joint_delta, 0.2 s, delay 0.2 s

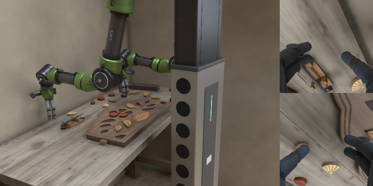R joints -9 -3 102 -24 -67 -140, 498 -194 74, -1 0 -100, -89 46 1, 57, tips 0 -37 145, 12 37 147, -12 37 147. L joints 11 8 87 25 -62 139, 572 276 61, 1 0 -100, 91 -42 1, 49, tips 0 34 145, 12 -33 146, -12 -32 147. Torso joints 730. Base. Camera -628 1000 560, 61 -74 -29, -78 -63 -3

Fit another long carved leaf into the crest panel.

R573556416527553447499t500500500i500500500m500501500 L500499502500499500499t500500500i500499500m500500500 B500500500
